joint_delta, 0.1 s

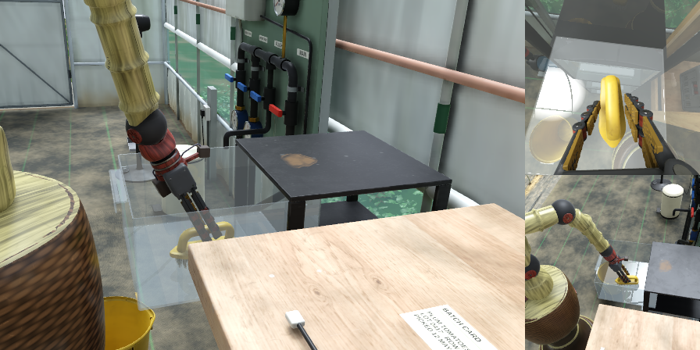R joints -3 6 81 73 95 -18 120, 548 -62 744, 31 -30 -90, -60 -80 6, 50. Torso joints 248. Camera -317 -603 1282, 84 39 -37, 43 -90 4

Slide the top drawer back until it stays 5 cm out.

R497489496514504499498500
